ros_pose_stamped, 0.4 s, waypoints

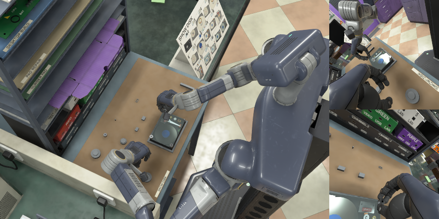R 426 -71 932, 1 1 -100, 94 -34 0, 6, tips 15 34 124, 24 56 125, 6 55 125, -10 42 56, -22 42 51. L 403 203 984, 0 0 -100, 18 98 0, 24, tips 15 -27 124, 24 -66 125, 7 -66 125, -10 -40 66, -21 -39 60. Base. Camera 129 654 2359, 18 -45 -88, -91 -42 3
right_pose: {position: {x: 0.4263, y: -0.0708, z: 0.9323}, orientation: {x: -0.820, y: -0.573, z: -0.005, w: 0.001}}
right_gripper: {position: 0.0057}
right_thumb: {thumb_x: 0.0148, thumb_y: 0.0345, thumb_z: 0.1237}
right_index: {index_x: 0.0238, index_y: 0.0556, index_z: 0.1251}
right_middle: {middle_x: 0.0059, middle_y: 0.0549, middle_z: 0.1246}
right_ring: {ring_x: -0.0100, ring_y: 0.0420, ring_z: 0.0561}
right_little: {little_x: -0.0216, little_y: 0.0416, little_z: 0.0509}
left_pose: {position: {x: 0.4032, y: 0.2026, z: 0.9843}, orientation: {x: -0.090, y: -0.996, z: -0.001, w: 0.002}}
left_gripper: {position: 0.0240}
left_thumb: {thumb_x: 0.0153, thumb_y: -0.0273, thumb_z: 0.1240}
left_index: {index_x: 0.0243, index_y: -0.0664, index_z: 0.1252}
left_middle: {middle_x: 0.0066, middle_y: -0.0662, middle_z: 0.1247}
left_ring: {ring_x: -0.0098, ring_y: -0.0402, ring_z: 0.0660}
left_little: {little_x: -0.0210, little_y: -0.0389, little_z: 0.0598}
base: {forward: 0.0000, left: 0.0000, turn_left: 0.000}

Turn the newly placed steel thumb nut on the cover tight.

right_pose: {position: {x: 0.4260, y: -0.0710, z: 0.9314}, orientation: {x: -0.835, y: -0.551, z: 0.000, w: 0.002}}
right_gripper: {position: 0.0000}
right_thumb: {thumb_x: 0.0158, thumb_y: 0.0436, thumb_z: 0.1216}
right_index: {index_x: 0.0225, index_y: 0.0515, index_z: 0.1237}
right_middle: {middle_x: 0.0059, middle_y: 0.0519, middle_z: 0.1236}
right_ring: {ring_x: -0.0099, ring_y: 0.0430, ring_z: 0.0561}
right_little: {little_x: -0.0212, little_y: 0.0416, little_z: 0.0508}
left_pose: {position: {x: 0.4034, y: 0.2028, z: 0.9839}, orientation: {x: -0.090, y: -0.996, z: -0.001, w: 0.002}}
left_thumb: {thumb_x: 0.0156, thumb_y: -0.0267, thumb_z: 0.1240}
left_index: {index_x: 0.0242, index_y: -0.0663, index_z: 0.1252}
left_middle: {middle_x: 0.0063, middle_y: -0.0667, middle_z: 0.1247}
left_ring: {ring_x: -0.0099, ring_y: -0.0403, ring_z: 0.0652}
left_little: {little_x: -0.0208, little_y: -0.0388, little_z: 0.0598}
base: {forward: 0.0000, left: 0.0002, turn_left: 0.000}
